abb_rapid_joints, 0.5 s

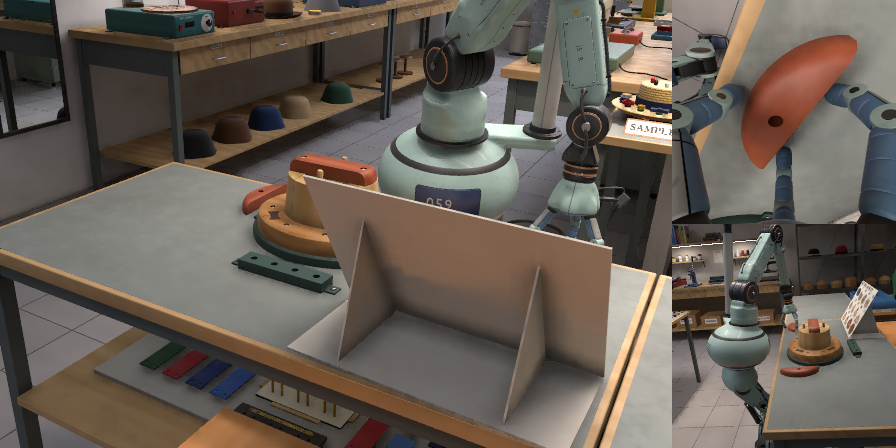R joints -37 31 128 -38 16 93, 311 219 22, 10 -4 -99, 93 -35 11, 83, tips 0 -50 147, 43 25 147, -43 25 147. Torso joints 290. Base. Camera 1563 -50 591, -91 -12 -39, -14 99 2
MoveAbsJ [-36.5,31.1,127.7,-37.8,15.5,93.1], vmax, fine, tool0;
g_MoveTo 83.5;
Set_thumb [0.0,-50.0,146.6];
Set_index [43.0,25.0,146.8];
Set_middle [-42.9,24.8,146.8];
Set_torso [290.1];
Set_base [0.0,0.0,0.0];

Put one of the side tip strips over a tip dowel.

MoveAbsJ [-36.5,31.1,127.7,-38.0,15.5,93.4], vmax, fine, tool0;
g_MoveTo 53.4;
Set_thumb [0.0,-31.7,146.7];
Set_index [36.0,21.0,146.8];
Set_middle [-35.9,20.8,146.8];
Set_base [0.0,0.1,0.0];
